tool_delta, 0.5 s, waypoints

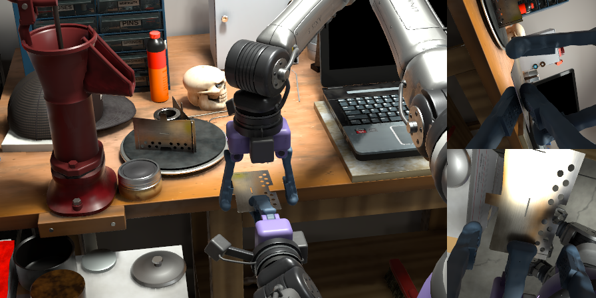R 34 623 914, 0 100 0, 99 0 11, 84. L 36 638 907, -13 0 99, 2 -100 0, 0. Camera 701, -1 51 86, 100 3 0

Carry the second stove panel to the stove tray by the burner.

R505501445500500570454 L500501499499499571501
